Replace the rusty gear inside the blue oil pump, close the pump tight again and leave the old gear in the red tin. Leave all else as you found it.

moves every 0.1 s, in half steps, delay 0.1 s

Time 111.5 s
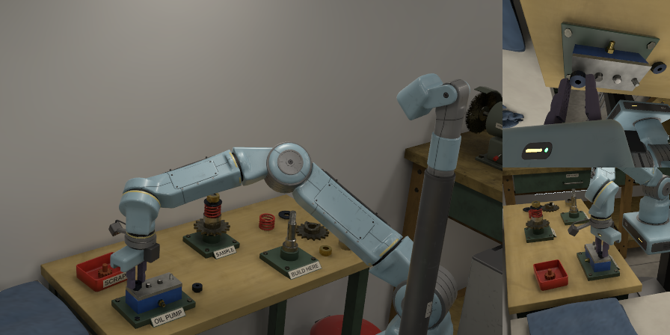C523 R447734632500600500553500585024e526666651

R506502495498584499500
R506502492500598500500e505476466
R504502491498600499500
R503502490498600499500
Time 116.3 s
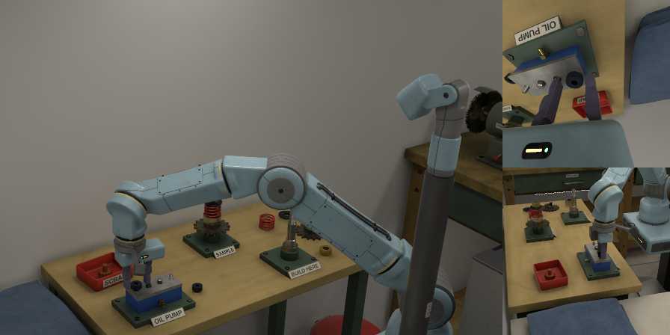C523 R442735627500600500422500437037e522661622

R515500493503384500500
R515500496503388500500
R517500500502386501500
R516500505500390500500
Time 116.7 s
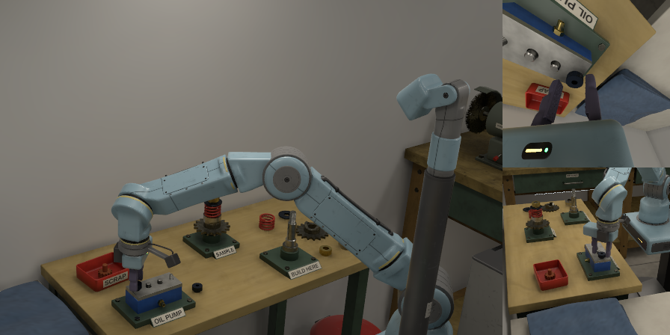C523 R446735626500600500498500400037e524659627

R515500506500392500500
R513500509502392501500
R512500511502392501500
R508500513502390501500
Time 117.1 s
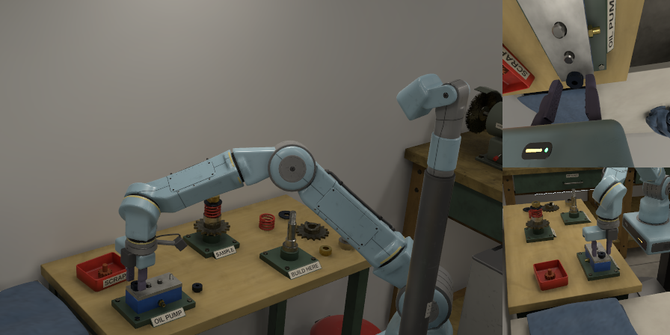C523 R449735627500600500571500430037e527657634

R504502515500394500500
R503500517500396500500
R499500514502400501500
R496500512502402501500
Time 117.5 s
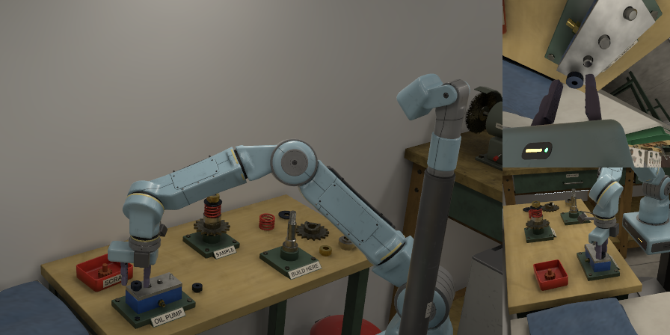C523 R450735630500600500600500504037e528658640

R492502511501400498500e493530540
R487502508501394498500e488550558
R485500507502412501463e488548553
R492498501500456500500e494526525
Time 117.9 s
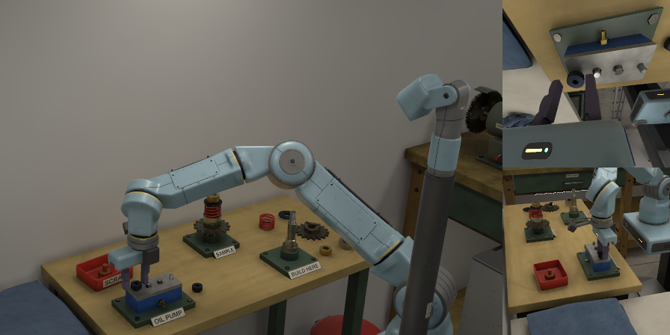C523 R448735632501600500569500573037e526665649

R498498499500488500500
hold
hold
hold
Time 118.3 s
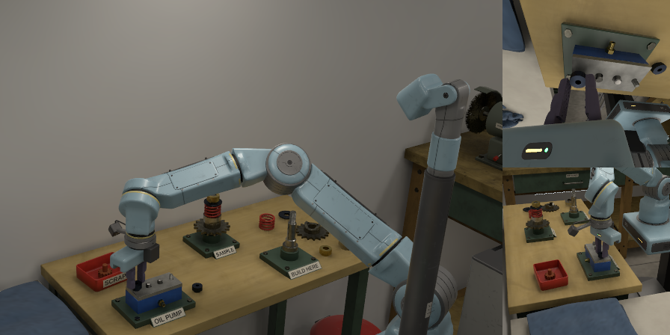C523 R447735633500600500553500585024e525668652

hold
R505502496498542499500e504478474
R507502493498584499500e507458446
R506502492500600500500e506464450
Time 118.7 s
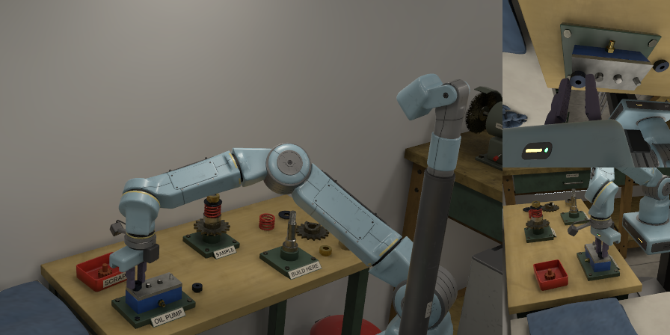C523 R447735632500600500563500578023e526666650

R504502491500602500500
R503502490498604499500
R501502488498604499500
R498502489498606499500
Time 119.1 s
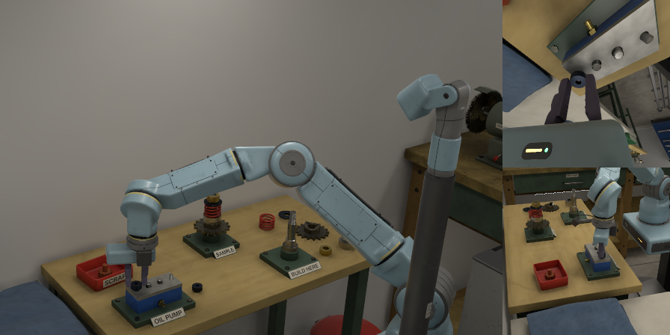C523 R449735631500600500599500515023e527661642

R495502489498602499500
R493502490498604499500
R491502491500606500500
R490502493500610500500
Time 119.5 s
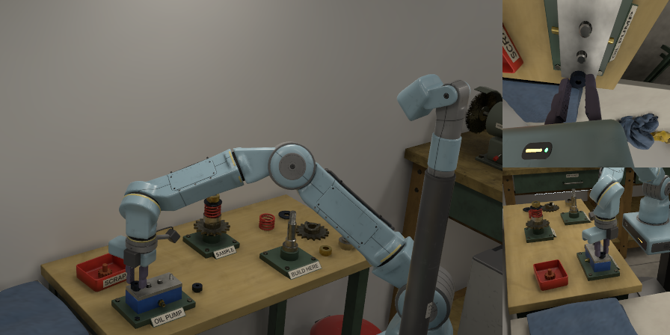C523 R448735628500600500581500441023e526659636

R488500493498610499500
R488500496498608499500
R487500498499608502500
R486500502499612502500
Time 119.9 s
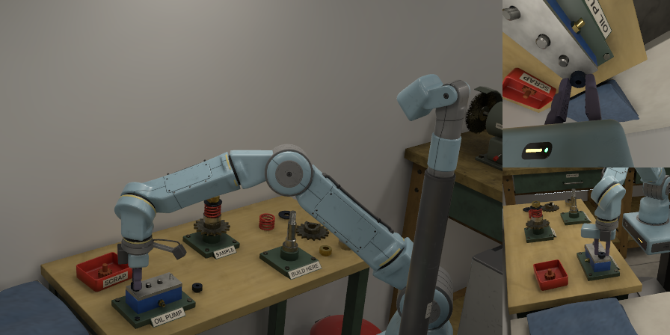C523 R446735627501600500513500401023e525659630

R486500505497614500500
R488500506497614500500
R489500509497616500500
R492500511498614499500
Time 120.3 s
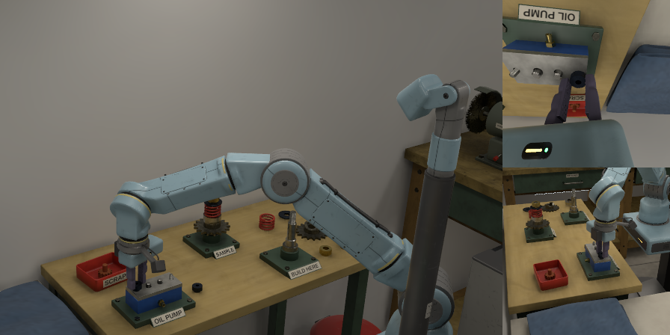C523 R444734628500600500434500425023e523660624

R495500511500614500500
R498500513500614500500
R501500513500612500500
R503500512498614499500e499500484
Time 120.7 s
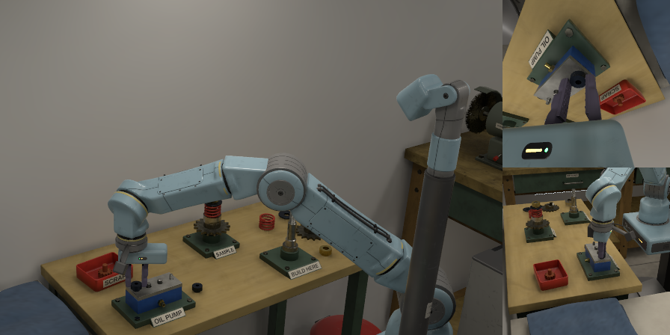C523 R443734630500600500400500500023e522661619

R505500511498612499500e501498486
R507500510498614499500
R509500509498614499500
R511500505498616499500
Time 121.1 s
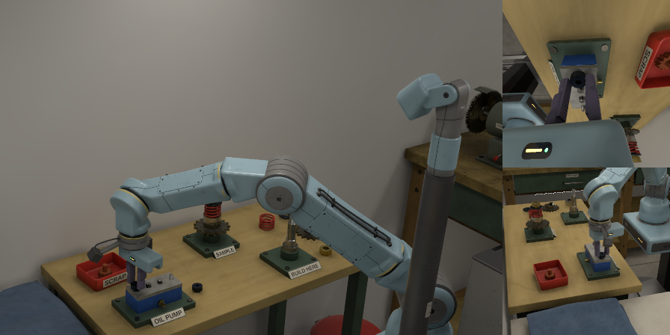C523 R444734632500600500434500575023e521661615

R512500504498614499500
R513500499498612499500
R512502497498612499500
R510500497498594499514
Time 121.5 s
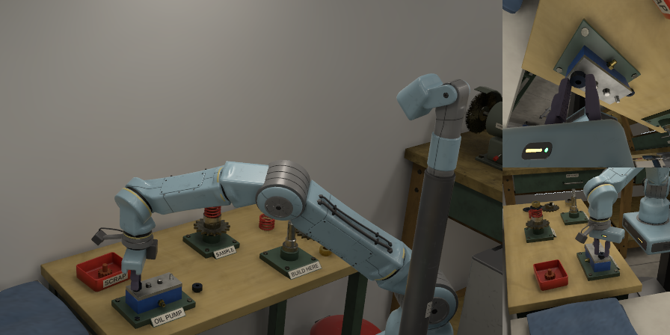C523 R446734633500600500513500599023e522661608

R506500499498546499500
R502500504500498500500e499506492
R497502508500452500500e498504506
R493502510500426500500e498500523
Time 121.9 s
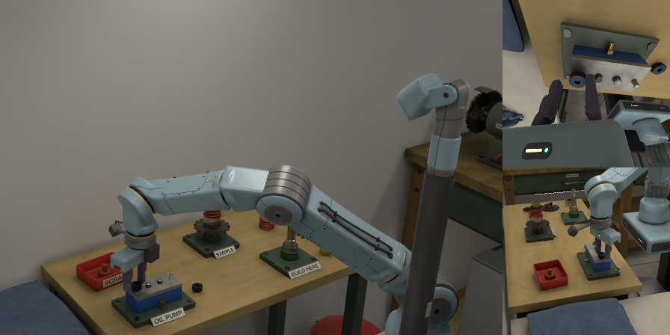C523 R447734633500600500550500586037e522662604

R490500510500412500500
R486498502502400501500
R484500495502390501500
R486500492502388501500
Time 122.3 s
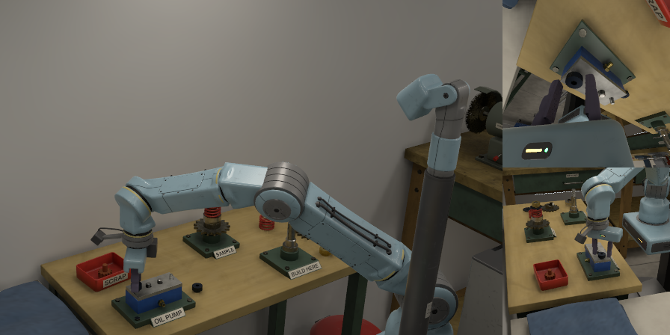C523 R445735634500600500487500599037e521662610

R487500491500388500500
R488498489500386500500
R491500486502386501500
R493502483502386501500
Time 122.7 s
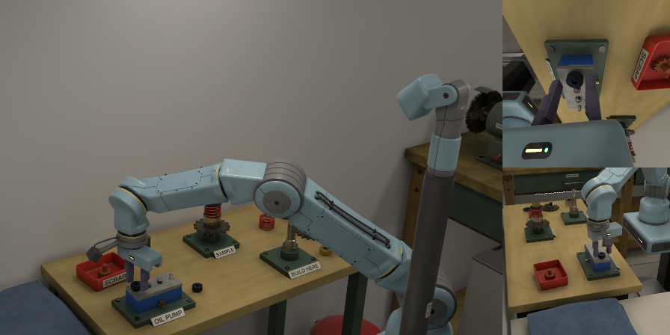C523 R442734632500600500417500556037e520663616

R497500483502388501500
R502500484501386498500
R506500485503388500500
R508500486502388501500
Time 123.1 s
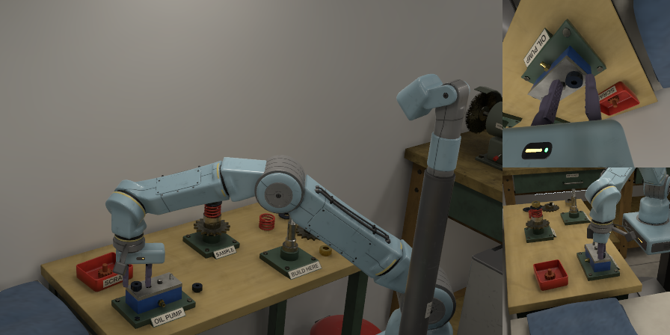C523 R442735629500600500404500474037e521662620

R511500488500388500500
R513500492500388500500
R515500493502388501500
R515500496502388501500
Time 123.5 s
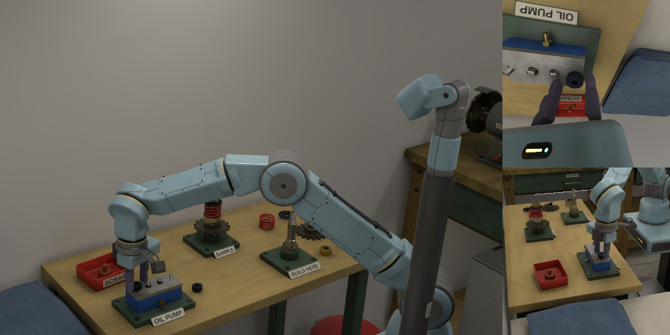C523 R444735626500600500456500410037e523660625

R516500499502388501500
R516500505502390501500
R515498506502392501500
R513500509500392500500
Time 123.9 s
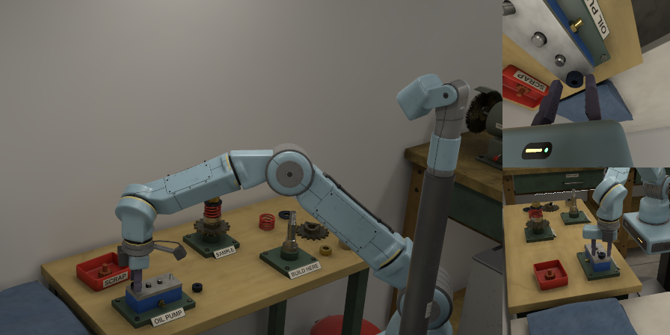C523 R447735626500600500538500407037e525658630

R512502511500394500500
R508502513502398501500
R504500515502398501500
R501500516502396501500
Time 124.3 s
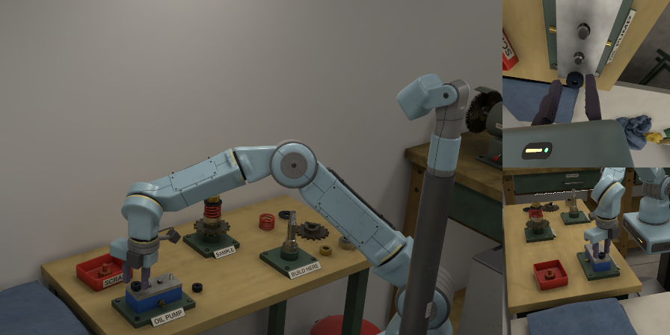C523 R450735628500600500593500463037e527658637

R499500514502398501500
R498500513502398501500
R493500512501398498500e493528540
R487502508501396498500e487548555
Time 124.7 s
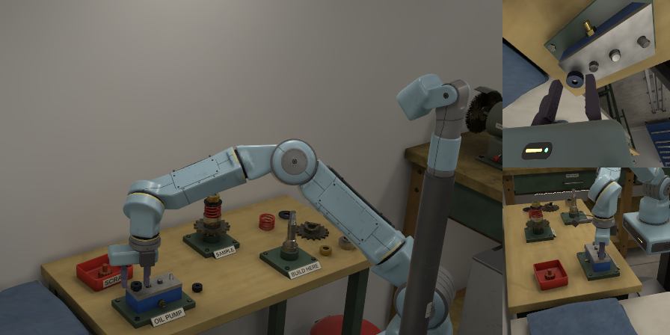C523 R450735631499600500592500538037e528660643

R485502507500410500463e487550555
R492498501500452500500e492530529
hold
R500500497500498500500
